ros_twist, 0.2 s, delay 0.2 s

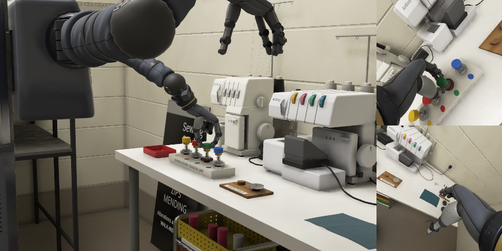R 380 -362 1138, 0 0 -100, 100 0 0, 96, tips 15 -12 123, 21 106 124, 4 106 125, -13 107 122, -28 104 102. L 564 180 831, 0 0 -100, -97 25 0, 22, tips 15 -28 124, 23 -66 125, 6 -65 125, -11 -43 56, -22 -42 51. Base. Camera -169 -1252 1134, 42 90 -15, 91 -42 1

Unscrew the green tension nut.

right_twist: {linear: {x: 0.000, y: 0.000, z: 0.000}, angular: {x: 0.00, y: 0.00, z: 0.00}}
right_gripper: {position: 0.096}
right_thumb: {thumb_x: 0.000, thumb_y: 0.000, thumb_z: 0.000}
right_index: {index_x: 0.000, index_y: 0.000, index_z: 0.000}
right_middle: {middle_x: 0.000, middle_y: 0.000, middle_z: 0.000}
right_ring: {ring_x: 0.000, ring_y: 0.000, ring_z: 0.000}
right_little: {little_x: 0.000, little_y: 0.000, little_z: 0.000}
left_twist: {linear: {x: 0.001, y: 0.000, z: 0.001}, angular: {x: 0.01, y: 0.00, z: 1.93}}
left_gripper: {position: 0.007}
left_thumb: {thumb_x: -0.001, thumb_y: 0.008, thumb_z: 0.003}
left_index: {index_x: 0.000, index_y: 0.000, index_z: 0.000}
left_middle: {middle_x: 0.001, middle_y: -0.006, middle_z: 0.005}
left_ring: {ring_x: 0.000, ring_y: 0.000, ring_z: 0.000}
left_little: {little_x: 0.000, little_y: 0.000, little_z: 0.000}
cmd_vel: {linear: {x: 0.000, y: 0.000}, angular: {z: 0.00}}
